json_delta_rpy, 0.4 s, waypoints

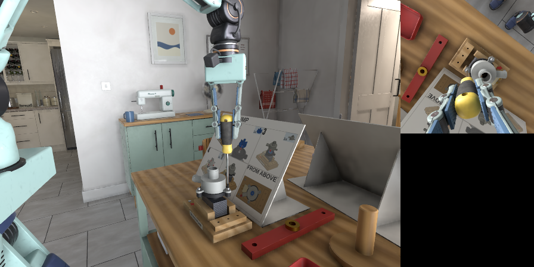R 556 33 267, -1 0 -100, -89 45 1, 30. Base. Camera 362 -501 374, 22 95 -20, 97 -23 -4

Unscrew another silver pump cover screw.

{"arm": {"position": {"x": -0.1, "y": 0.4, "z": 4.0}, "rotation": {"roll": 0.0, "pitch": -0.1, "yaw": 2.0}, "grip": 0.15}}
